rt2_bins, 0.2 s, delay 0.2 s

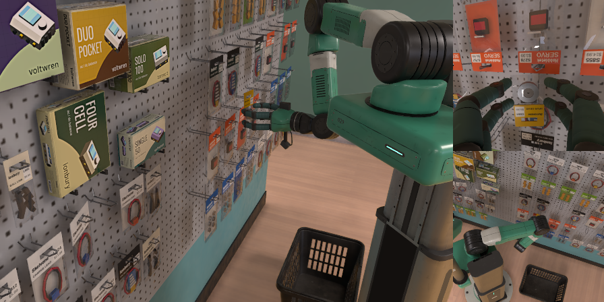R 136 -499 908, 52 -85 -10, 85 52 -1, 48, tips 18 -33 146, 18 32 146, -18 32 146, -18 -32 146. Camera 706 590 1345, -37 -83 -42, -92 39 4

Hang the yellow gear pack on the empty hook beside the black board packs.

0 121 119 143 126 127 127 187 128 128 128 128 128 128 128 128 128 128 128 128
